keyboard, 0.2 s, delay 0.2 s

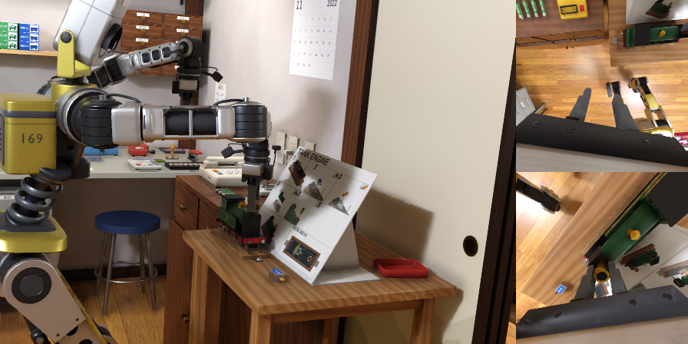R 16 407 1668, 0 100 0, 20 0 98, 23. L -192 221 1885, 0 100 0, 8 0 -100, 39. Base. Camera 537, 1 19 98, 100 -7 0

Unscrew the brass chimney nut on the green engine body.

R> q23 x10
